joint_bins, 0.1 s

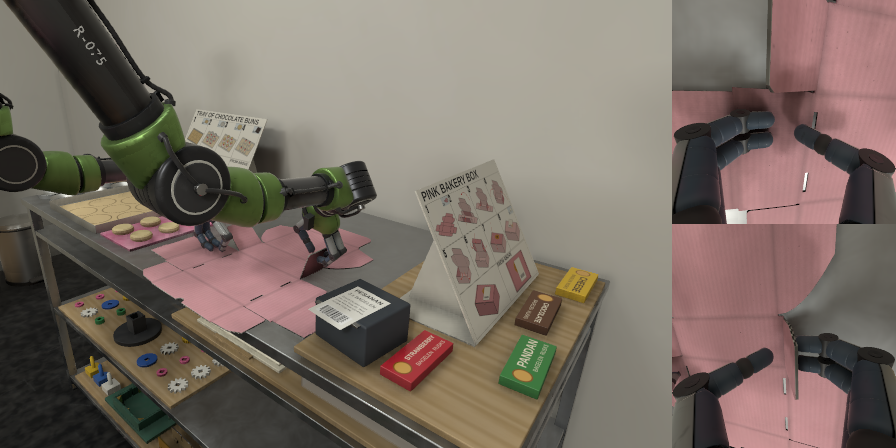R joints 2 22 63 55 -84 75, 624 -112 47, 16 25 -95, 7 -97 -24, 20, tips 0 -19 130, 12 18 130, -12 18 131. L joints 4 6 80 49 -82 78, 535 149 6, 17 -13 -98, 0 -99 14, 19, tips 0 19 129, 12 -18 130, -12 -18 130. Torso joints 716. Base. Camera -11 -745 463, 69 63 -35, 68 -73 2

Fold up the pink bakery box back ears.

126 131 118 138 130 121 40 128 128 128 128 128 128 128 128 128 128 128 128 128 128 128 40 128 128 128 128 128 128 128 128 128 128 128 128 128
